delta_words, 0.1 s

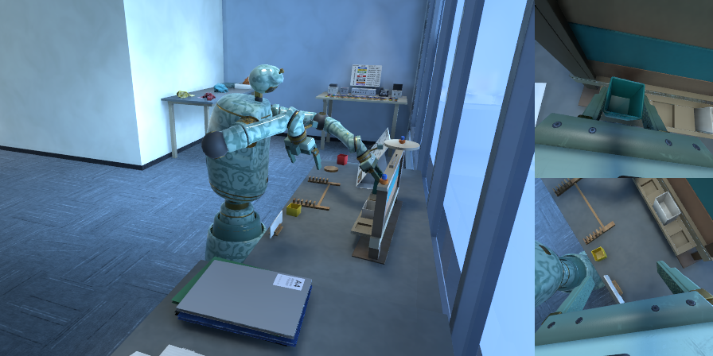R 157 434 1345, 30 88 36, 76 0 -65, 110. L 550 593 1600, 62 75 -23, -43 8 -90, 53. Base. Camera 744, 1 35 94, 100 -2 0

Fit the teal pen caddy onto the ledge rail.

R right 0 L down 4 close 10 B500500500
